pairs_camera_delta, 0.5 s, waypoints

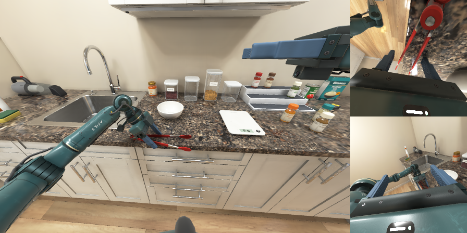R 148 -121 221, -93 -14 35, 37 -42 83, 110. L -83 101 522, 55 73 41, 12 -55 83, 72. Camera 1296, 0 -84 -55

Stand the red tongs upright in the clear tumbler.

R: position x=+0 y=+0 z=+1 | L: position x=+3 y=+4 z=+1 rotation rx=-0.6 ry=+0.1 rz=+0.0 grip=-51
